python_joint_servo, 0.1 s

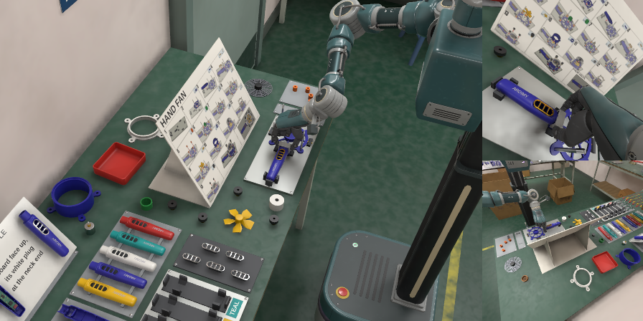R joints 64 24 -106 116 20 -87 104, 424 31 792, 0 -1 -100, 100 -2 1, 18, tips 15 24 124, 16 69 126, 6 45 63, -10 42 56, -22 41 51. Torso joints 707. Base. Camera 194 1232 1963, 20 -67 -72, -94 -34 5
arm.servo_j([1.118, 0.427, -1.845, 2.018, 0.344, -1.514, 1.813])
arm.gripper.move(0.018)
arm.move_thumb(0.015, 0.024, 0.124)
arm.move_index(0.016, 0.069, 0.126)
arm.move_middle(0.006, 0.045, 0.063)
arm.move_ring(-0.010, 0.042, 0.056)
arm.move_little(-0.022, 0.041, 0.051)
torso.move(0.707)
base.move(0.000, 0.000, 0.000)

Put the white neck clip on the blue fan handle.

arm.gripper.move(0.003)
arm.move_thumb(0.019, 0.053, 0.114)
arm.move_index(0.020, 0.040, 0.115)
arm.move_middle(0.006, 0.045, 0.064)
arm.move_ring(-0.010, 0.043, 0.056)
arm.move_little(-0.021, 0.041, 0.051)
